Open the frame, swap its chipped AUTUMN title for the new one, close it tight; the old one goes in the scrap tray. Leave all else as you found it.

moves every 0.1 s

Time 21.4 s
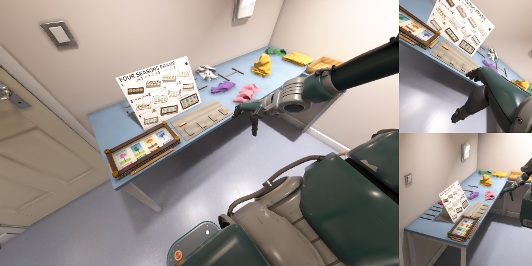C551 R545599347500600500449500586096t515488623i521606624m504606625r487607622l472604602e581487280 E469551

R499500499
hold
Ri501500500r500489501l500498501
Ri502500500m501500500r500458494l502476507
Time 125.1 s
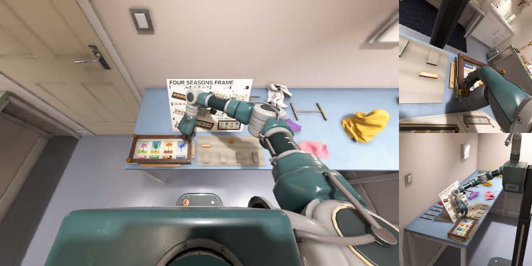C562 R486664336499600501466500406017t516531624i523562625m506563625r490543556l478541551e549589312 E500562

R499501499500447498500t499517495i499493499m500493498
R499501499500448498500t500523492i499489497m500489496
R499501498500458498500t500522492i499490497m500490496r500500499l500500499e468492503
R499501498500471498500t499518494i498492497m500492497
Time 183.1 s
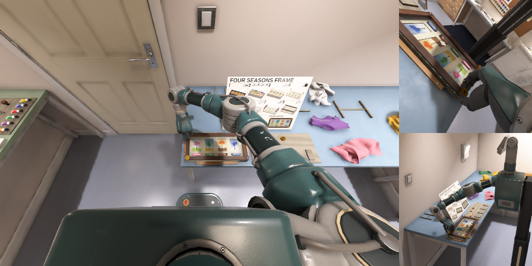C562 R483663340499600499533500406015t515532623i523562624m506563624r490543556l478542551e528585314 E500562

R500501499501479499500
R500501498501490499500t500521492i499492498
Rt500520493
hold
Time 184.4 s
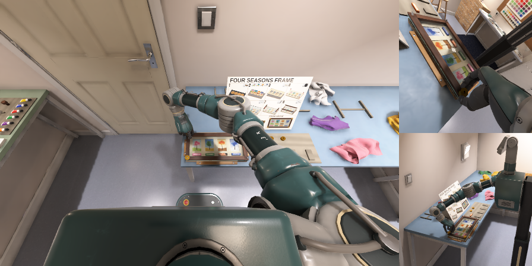C562 R483663340501600500545500411017t514530624i523562625m506564625r490543556l478542551e526585314 E500562

R501502499500538500500t500499500i500503500m500502500
R501501498501548500500t500498500i500503500m500502500e537508500
R501499498501552501500t501497500i500503500m500502500
R501499498500554501500t501498499m500503500
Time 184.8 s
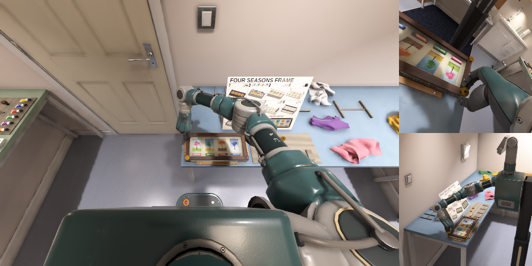C562 R484664340501600500477500403023t514528624i523566625m506567625r490543556l478542551e540588313 E500562

R500499497500554501500t500498500i500501500m500502500r500499501l500499501e555511488
R500499497501554501500i500501500m500501500r500497503
R499499498501554501500t500498501r500498506l501498505
R499499498500553501500l501499504e546505481
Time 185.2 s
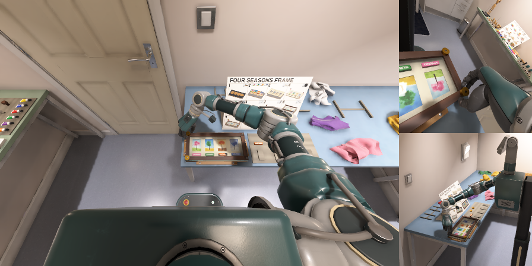C562 R484664339501600500414501449027t514526624i523567625m506569625r490540559l478540553e563593307 E500562

R498498497500548501500i500501500
R498499497501542501500i500501501r500500502l500500502e528505483
R498500498501540501500r500500502
R498499498501539501500l500500502
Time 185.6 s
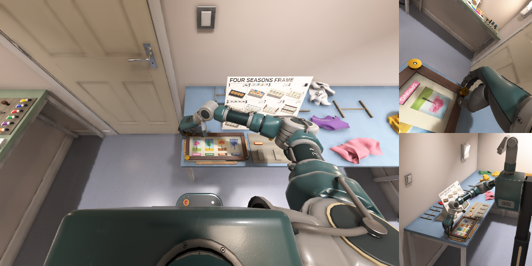C562 R484664339501600500401501514029t515525625i523569626m506569625r490540563l478540557e576594300 E500562

R498499498500538501500r500500502
R497499498500540500500r500500502l500500502
R497499499501544500500
R497499500501549500500
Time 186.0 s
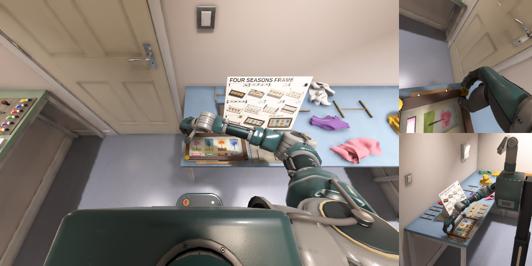C562 R483664339501600499427501568029t515525625i523569626m506569625r490540565l478540559e576605291 E500562

R498499500501552500500l501500501
R498500500501553500500
R498500500501554500500e452529483
R499500500500549499500
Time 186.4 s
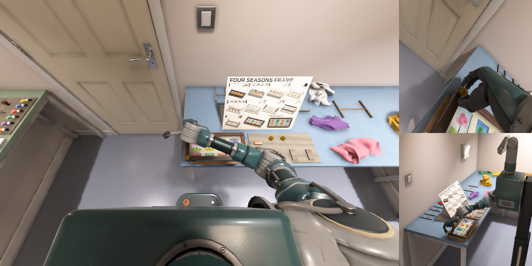C562 R483664339499600500496500600029t515525625i523569626m506569625r490540566l479539560e560620281 E500562

R499500500500537499500
R499500499500523499500
R499500498500510499500
hold
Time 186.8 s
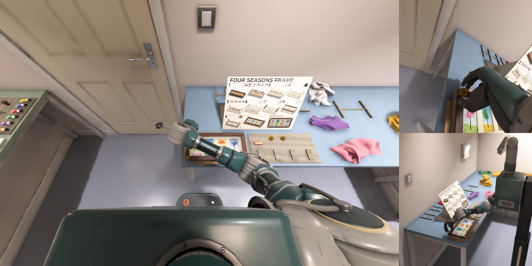C562 R483664339499600500534500594029t515525625i523569626m506569625r490540566l479539560e549623278 E500562

hold
hold
Rt500505500i500495500m500496500
R499500499500499499500m500495500
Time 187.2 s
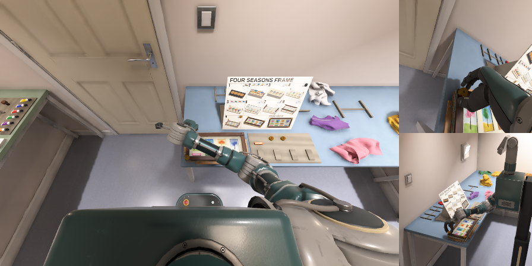C562 R483664339500600500534500594024t515527625i523566626m506567625r490540566l479539560e549623278 E500562

R499500499500496499500t500502500i500498500m500498500
R499500499500492500500t501507498i500496499m500497499l500500499
R500500499500482500500t502514496i499492498m500494498r500500497l500500497
R500499499500472500500t502522493i499488496m500490496e531488508
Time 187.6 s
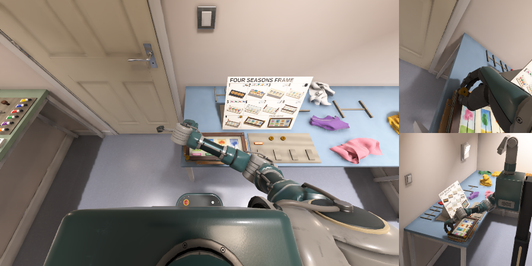C562 R483664339501600500514500599017t516532624i523563625m506564625r490540564l479540558e553623279 E500562

R500499499500460500500t501520493r500500497
R500499498500451500500m500491496r500500497l501501498
R500499498500448500500t500515495i498492498m500493497l501501498
R500499498500448500500t500512496i498493498m500494498r500500497l501501498e536463525
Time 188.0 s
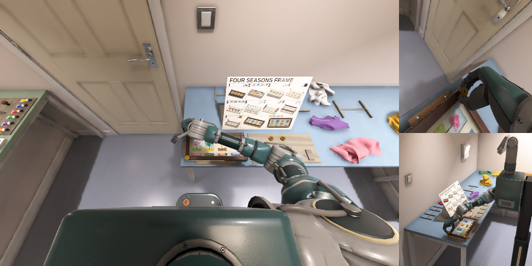C562 R483664339501600500446501584016t516533624i524563625m506564625r490540561l479540555e570613285 E500562

R500500498499451500500t500510497i499494498m500495498r500501497l500500498
R500500498499454500500t500508498i499495499l500500498
R500500498499457500500t500507499i500496499m500496499r500501497l500500498
R501501498499460500500t501506499l500501498
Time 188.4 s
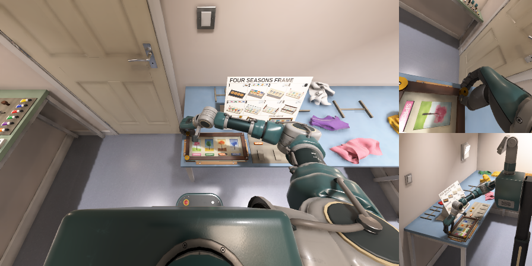C562 R483664339501600500405501532017t515532624i524563625m506565625r490541558l478541553e577597297 E500562

R501501498499462500500t501505499i500497499m500497499r500501498
R501501499499461500500t501503499i499498499m500498499
R500501499499459500500t500501499r500501501
R500501499500457500500i499499500m500498500r500500502l501499502
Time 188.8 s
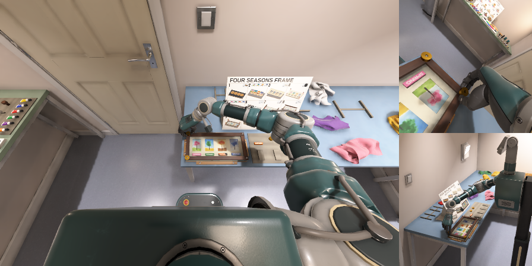C562 R484664339501600500404501473018t515531624i523563625m506565625r490542557l478542552e571591305 E500562

R500501500500452500500t501504499i500497499m500496499r500500503
R500501500499449499500t502510497i500495499m500494498r500500501e451494519
R499500500499448499500t502517494i499491497m500490496
R499500500500447499500r500501498l500501499
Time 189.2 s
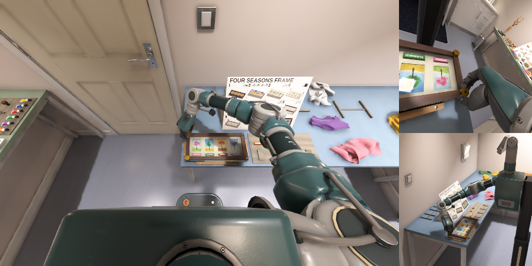C562 R484664339500600500441500420016t515532623i524561625m506564625r490542559l479541553e552590311 E500562

R499500500500447499500t502516495i499493498l500501498
R499499500500447499500r499501498e446488506
R498499500500448499500i499494498
R498498500500453499500t501515496m499493498r500500499
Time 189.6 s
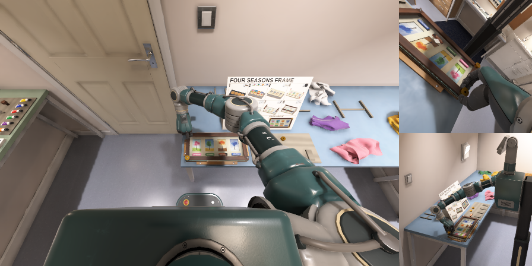C562 R484664340500600499524499403015t516532624i524561625m507564624r490543557l478542552e531585314 E500562

R499498499501464499500t501513497i499496499l500500499
R499499499501477499500t500511497m500494498
R499500499501490500500t500509497i499498499m500496498
Rt499506498i500498499m500497499
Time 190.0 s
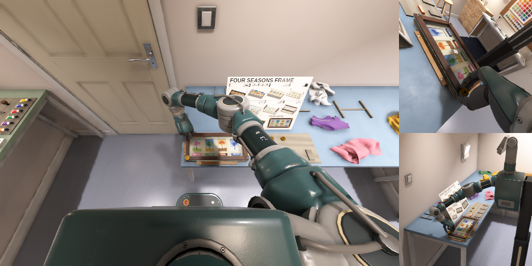C562 R483663340500600500550499413016t516532624i524562625m506564625r490543556l478542551e525584314 E500562

Rt499504499i500499500m500498499
Rm500497499r500500501l501500501
R499499498t500510497i499496499m500494498l501500502
R500498498t501517495i499493498m500491497l500500501
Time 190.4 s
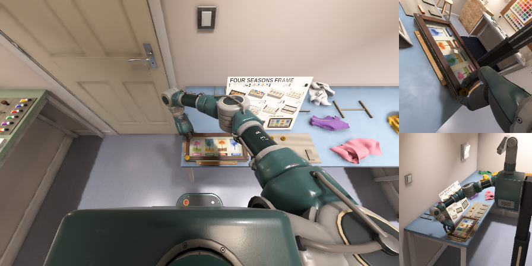C562 R483663340500600500550500413016t515531624i524562625m506564625r490543557l479541552e525584314 E500562

R500497499t501516495m500492497
R499496499r500500499l500500499
R499496499t500513496i499495498m499493497
R500496499t500511497i499496499m499494498
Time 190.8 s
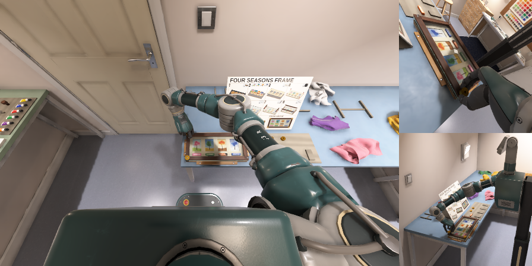C562 R483662340500600500550500413015t515532624i524561625m506564625r490543557l478541551e526583314 E500562

R501497499t500510497
Rt500509497i499497499m500494498
Rt500508498m500495498r499501499
Rt500507498
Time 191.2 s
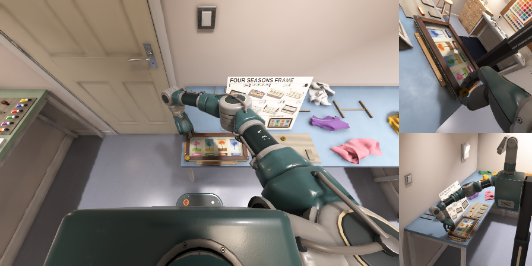C562 R483662340500600500550500413016t515532624i523562625m506564625r490543556l478541551e526583315 E500562

Rt500509498m500494498
Rt501511497
Rt501512497i500496499m500493498
R499498499
